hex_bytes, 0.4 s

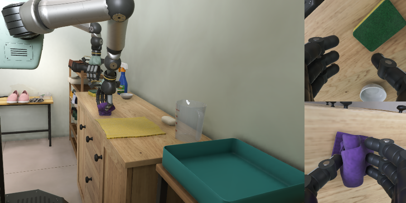R -214 303 1188, -18 93 31, -53 -36 77, 30, tips 0 -26 145, 23 21 147, 0 22 146, -23 21 147. L -350 233 1579, -1 100 -5, 28 5 96, 45, tips 0 32 145, 23 -30 146, 0 -30 147, -23 -30 147. Base. Camera 353, 2 22 98, 100 -7 0

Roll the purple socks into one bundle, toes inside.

7FE78D7D0954806800B5E8007D98008008337FF8008307FB800836800800800800800800800A4A800800800800800800800800800800800800800800800
